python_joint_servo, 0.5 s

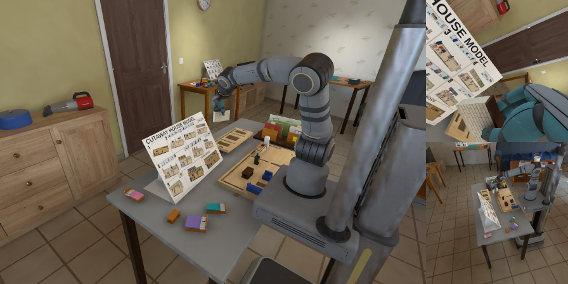R joints -85 23 -95 110 -7 39 14, 480 -76 309, -12 -35 -93, 94 -35 1, 9, tips 13 29 104, 20 51 105, 5 50 105. Torso joints 576. Base. Camera -20 712 637, 50 -73 -46, -82 -58 2
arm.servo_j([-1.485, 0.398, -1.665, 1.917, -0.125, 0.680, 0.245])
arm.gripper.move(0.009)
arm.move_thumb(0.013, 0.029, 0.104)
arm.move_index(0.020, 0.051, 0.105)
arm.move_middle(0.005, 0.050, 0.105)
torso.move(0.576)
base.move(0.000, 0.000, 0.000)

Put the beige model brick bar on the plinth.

arm.servo_j([-1.180, 0.593, -1.688, 2.215, -0.080, 0.570, 0.531])
arm.gripper.move(0.000)
arm.move_thumb(0.014, 0.043, 0.099)
arm.move_index(0.019, 0.045, 0.103)
arm.move_middle(0.005, 0.043, 0.102)
